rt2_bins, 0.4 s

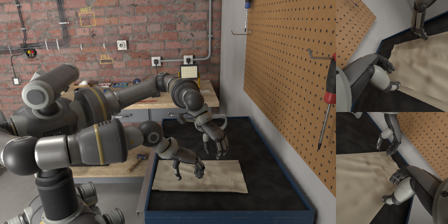R 691 238 49, 4 7 -100, 46 89 8, 43, tips 13 12 105, 18 67 105, 3 67 106, -11 68 102, -23 69 92. L 671 390 49, 1 2 -100, -100 1 -1, 32, tips 12 -17 104, 18 -62 105, 4 -62 105, -11 -62 102, -23 -63 92. Camera 1143 -222 508, -71 61 -36, 67 74 -5

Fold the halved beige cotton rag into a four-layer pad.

0 144 138 123 121 133 113 120 128 128 128 128 128 128 128 128 128 128 128 128 128 128 128 113 113 124 127 127 183 136 128 130 128 128 126 128 128 126 128 128 126 128 128 126 128
